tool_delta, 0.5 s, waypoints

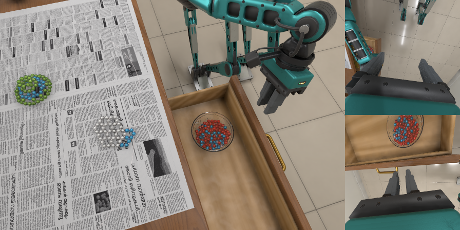R 234 496 252, -9 94 -32, -30 28 91, 21. L 348 199 467, 0 100 0, 96 0 28, 94. Camera 1253, 0 91 41, 100 0 0

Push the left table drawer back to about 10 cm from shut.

R485499546501504499500 L500500500
